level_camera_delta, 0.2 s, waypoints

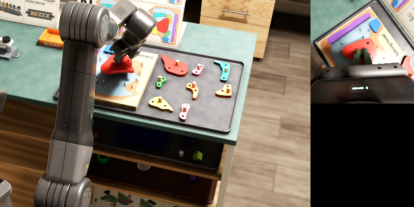R -100 1076 1357, -36 86 36, 70 -1 71, 11. Base. Camera 1168, 2 69 72, 100 -2 0

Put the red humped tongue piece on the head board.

R483500510499482501490 B500500500
